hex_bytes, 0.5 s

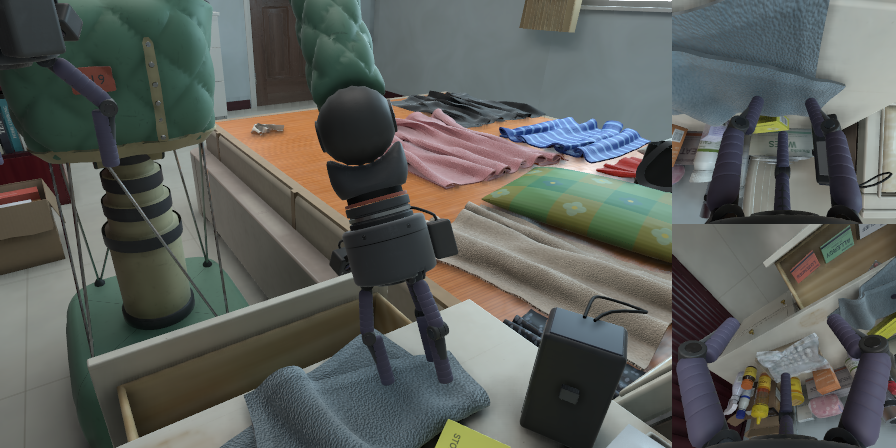R -244 136 343, 0 100 0, 86 0 51, 102. L 85 328 337, 27 87 -42, 50 25 83, 56. Camera 929, 0 46 89, 100 -1 0

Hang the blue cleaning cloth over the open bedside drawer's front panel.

7FF8018008008008000018148117DD800800800742
